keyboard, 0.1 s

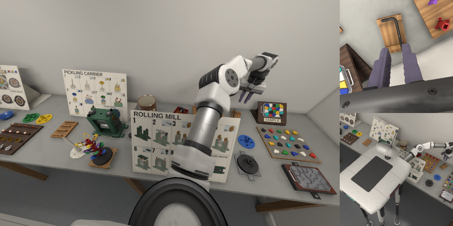R 430 425 517, 0 100 -1, -89 0 45, 18. Base. Head 9 46. Camera 1458, 0 72 70, 100 0 0

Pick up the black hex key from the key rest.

> f21
